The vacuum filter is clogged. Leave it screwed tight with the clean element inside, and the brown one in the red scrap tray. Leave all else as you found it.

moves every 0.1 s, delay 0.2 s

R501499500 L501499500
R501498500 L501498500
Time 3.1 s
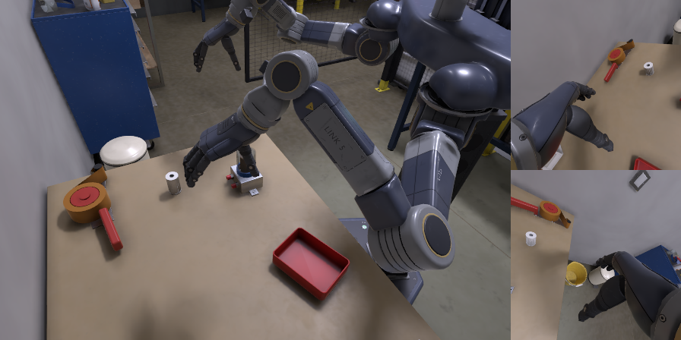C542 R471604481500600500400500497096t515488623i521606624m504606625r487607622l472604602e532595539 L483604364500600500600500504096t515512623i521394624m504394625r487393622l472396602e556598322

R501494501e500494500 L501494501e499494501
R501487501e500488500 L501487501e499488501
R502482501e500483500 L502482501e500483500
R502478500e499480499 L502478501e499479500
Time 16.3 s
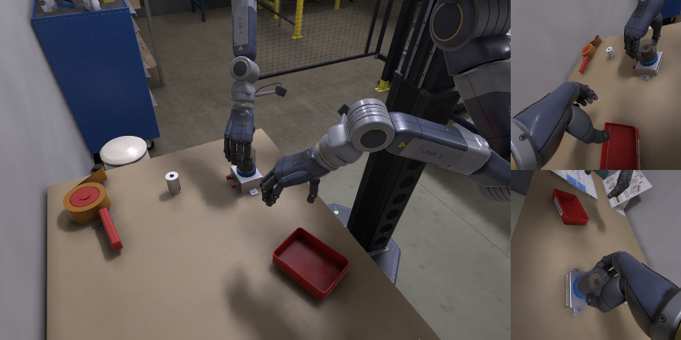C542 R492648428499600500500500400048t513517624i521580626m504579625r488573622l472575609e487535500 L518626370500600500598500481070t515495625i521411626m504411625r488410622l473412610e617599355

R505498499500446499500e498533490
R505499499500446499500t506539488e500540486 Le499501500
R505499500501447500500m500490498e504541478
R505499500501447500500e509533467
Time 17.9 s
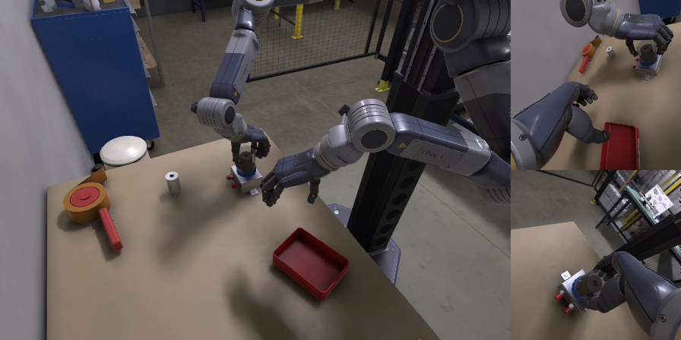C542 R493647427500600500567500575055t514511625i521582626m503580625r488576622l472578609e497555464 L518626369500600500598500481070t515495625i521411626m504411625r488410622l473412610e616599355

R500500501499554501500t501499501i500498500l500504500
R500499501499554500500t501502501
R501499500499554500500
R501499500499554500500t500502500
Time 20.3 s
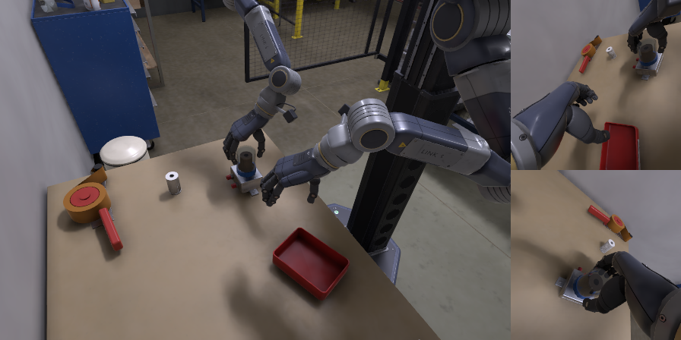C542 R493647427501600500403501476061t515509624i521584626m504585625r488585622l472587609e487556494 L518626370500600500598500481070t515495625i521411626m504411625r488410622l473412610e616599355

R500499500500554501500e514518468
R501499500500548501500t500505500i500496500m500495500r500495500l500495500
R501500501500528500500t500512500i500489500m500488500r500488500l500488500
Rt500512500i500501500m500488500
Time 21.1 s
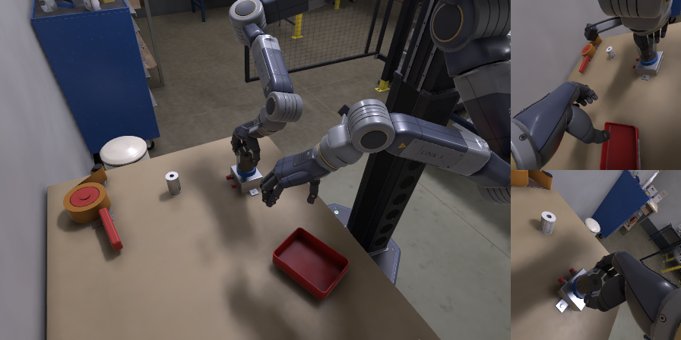C542 R493647427500600500432500573051t515515625i521583626m504579626r488574622l472576609e495570478 L518626369500600500598500481070t515495625i521411626m504411625r488410622l473412610e616599355

R499499501499447500500t503535489i500477496m501488497e485473525
R499499501499447501500t504538487i500473495m501483497r500495500l500495500
R499499500500447500500e488470530
R500499499500447500500
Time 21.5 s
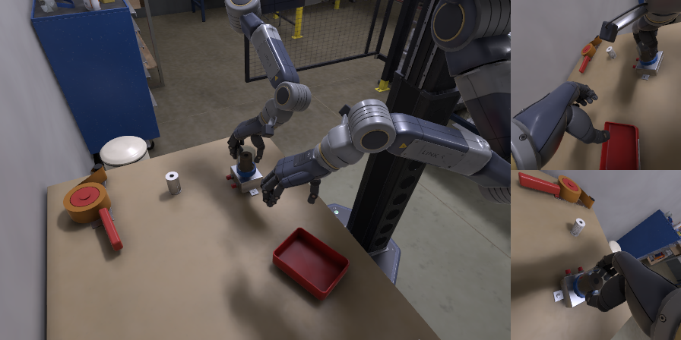C542 R493647427501600500403501525047t514519624i520583625m503581625r488578622l472580610e490563484 L518626369500600500598500481070t515495625i521411626m504411625r488410622l473412610e617599355

R501499499499447500500t505539486e494478539
R501499499499448500500e496472534
R501499499499448499500
R502499498499447499500e501464505
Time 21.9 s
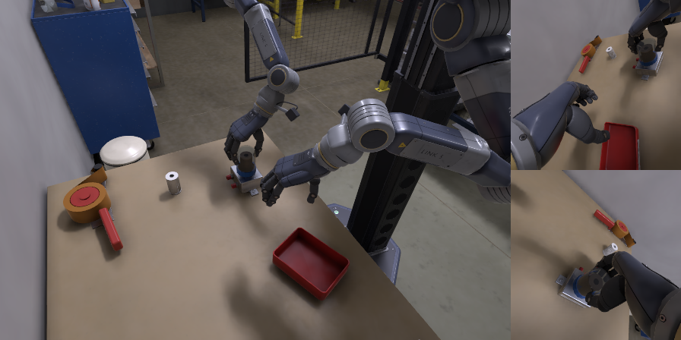C542 R492647428500600501414500448047t513518624i521581625m503579626r488573622l472575610e486551499 L518626370500600500598500481070t515495625i521411626m504411625r488410622l473412610e616599355

R502499498499447499500
R503499498500446499500t507541486m501485496
R504499498500446499500
R504498497499446499500e500505484
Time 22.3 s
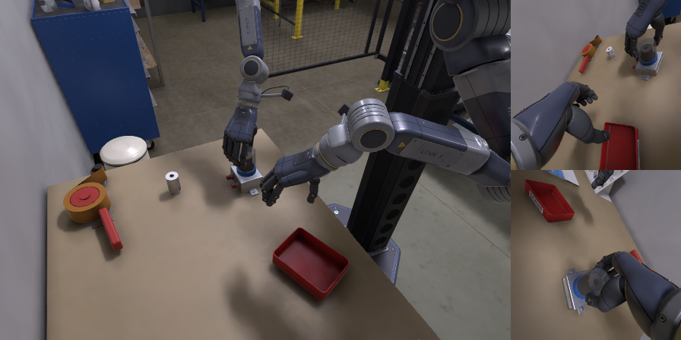C542 R492647428499600500477500403047t513518624i521581625m503579626r488573622l472575610e487537502 L518626370500600500598500482070t515495625i521411626m504411625r488410622l473412610e616599355

R505498498499447499500e498521491
R506499499500447499500t506540486i499477495m501487496e498533493
R506499499501446499500t505539487i499478496m501488497e499542487 Le499498498
R505499500501447499500t505538488e503541477
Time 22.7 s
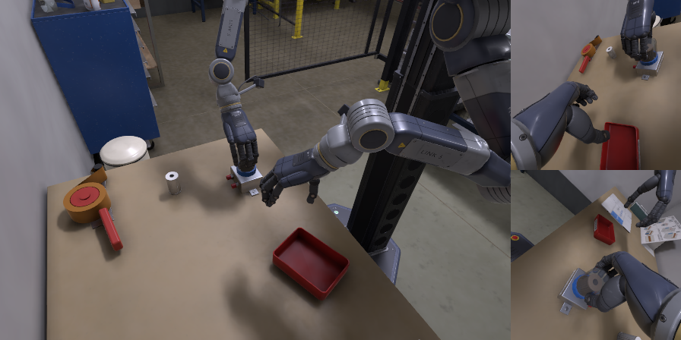C542 R491647427499600500555500416047t515517624i521580625m504578625r488573622l472575610e487537496 L518626369500600500598500481070t515495625i521411626m504411625r488410622l473412610e617599355

R505499500501447499500e508534463
R505499501501447499500e513523457
R505499501501447499500
R505499502501447499500
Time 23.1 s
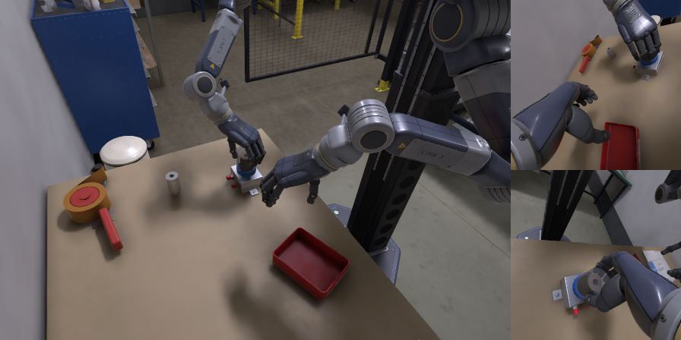C542 R492647427499600500598501482047t515517624i520580625m504578625r488573622l472575610e488552487 L518626369500600500598500482070t515495625i521411626m504411625r488410622l473412610e617599355

R505499502501446499500
R504499502500450499500e516502470
R504499503500469500500e508502485
R503499503501489500500e504503494
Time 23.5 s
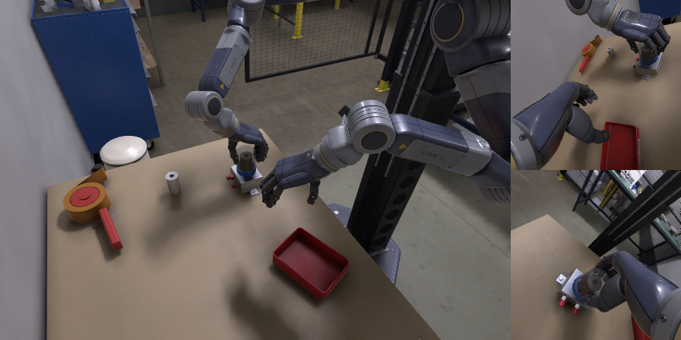C542 R492647427500600500582500558047t515517624i520580626m504578625r488573622l472575610e495555468 L518626369500600500598500482070t515495625i521411626m504411625r488410622l473412610e617599355

hold
Rt503537488i500479496
R501499502500500500500
hold
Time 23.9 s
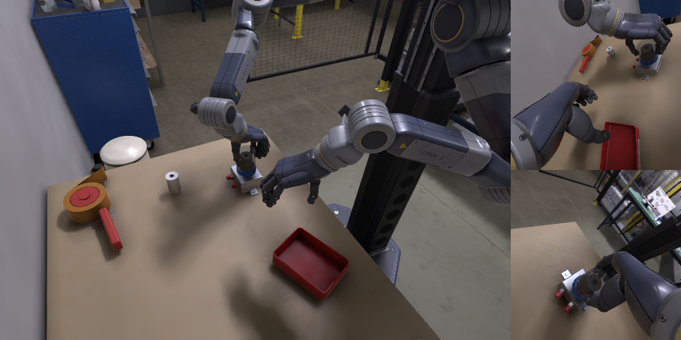C542 R492646427500600500562500578047t516517625i520580626m504578625r488573622l472575610e497555464 L518626369500600500598500482070t515495625i521411626m504411625r488410622l473412610e617599355

hold
hold
R502499502500502500500t503532491i499482497m500490497
R503499503t501514498i500493499m500496499
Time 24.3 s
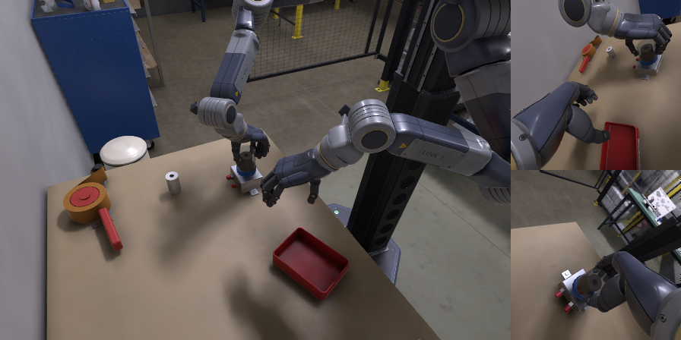C542 R492646427500600500562500579047t515517624i521580626m504578625r488573622l472575610e497556464 L518626369500600500598500481070t515495625i521411626m504411625r488410622l473412610e617599355

R503499503500502500500t500499500i500501500m500501500l500501500
R503499502500506500500t501499500i500502500m500502500r500502500l500502500
R502500502500524500500t501498500i500504500m500504500r500504500l500504500
R502500501500544500500t501498500i500505500m500505500r500505500l500505500
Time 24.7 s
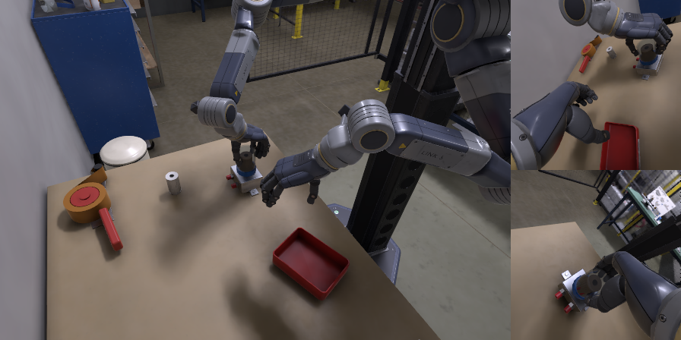C542 R492646427500600500563500578050t514514625i521580625m504578625r488573622l472575610e497555465 L518626369500600500598500481070t515495625i521411626m504411625r488410622l473412610e617599355

R501500501500553500500t502493499i500507500m500507500r500510500l501507500
R502501501499555500500i500503500m500503500
R502500500499556500500t501497500i500499500l500505500
R502499499499556499500t500501501l500503500e488494553
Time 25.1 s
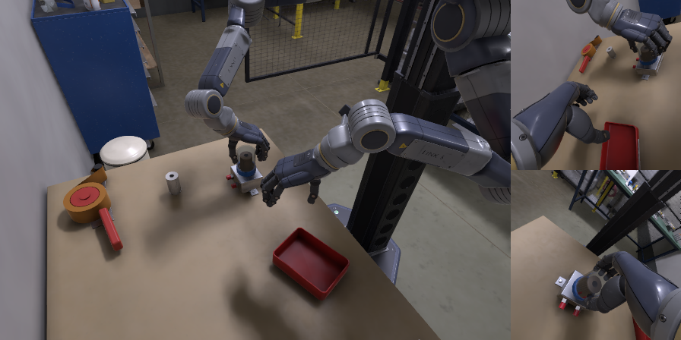C542 R492646427499600501593501536059t514510624i521586626m504584625r488579622l472581610e492557475 L518626369500600500598500481070t515495625i521411626m504411625r488410622l473412610e617599355

R502499498499555499500t500503501r500501500
R501499499499555500500
R501499499499556500500
R501499499499555500500
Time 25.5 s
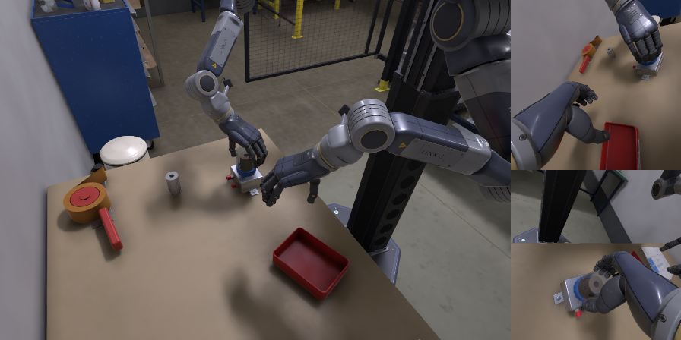C542 R493647428499600501590501457062t515508625i521585626m504585625r488584622l473587610e487555496 L518626369500600500598500481070t515495625i521411626m504411625r488410622l473412610e617599355

R501499499499554500500
R501498498498552500500
R501498498498538500500
R500498499499522500500
